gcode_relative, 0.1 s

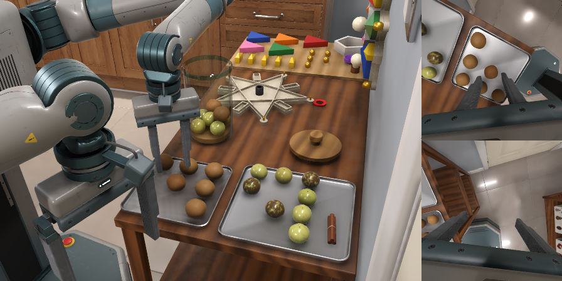R 605 -221 166, 0 0 -100, -27 -96 0, 128. L 499 104 75, 0 -1 -100, -74 -67 1, 51. Base. Camera 925 -511 636, -39 73 -56, 90 44 -5

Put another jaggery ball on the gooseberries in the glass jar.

T2 G91 G1 X0.6 Y0.0 Z-10.5
